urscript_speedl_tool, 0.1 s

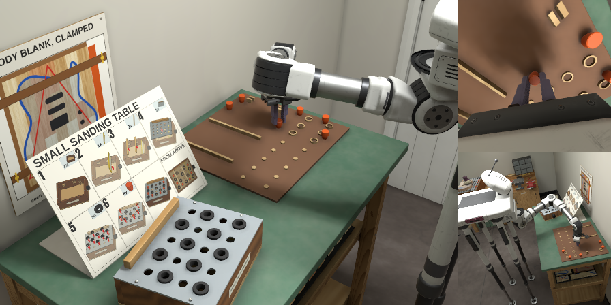R 155 867 1440, -1 100 1, 91 0 41, 22. Base. Camera 1758, 0 57 82, 100 0 0

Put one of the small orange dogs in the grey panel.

speedl(in_tool([-0.083, -0.068, -0.050, 0.00, -0.01, -0.09]), a=5)
rq_move(255)
set_base([0.000, 0.000, 0.00])
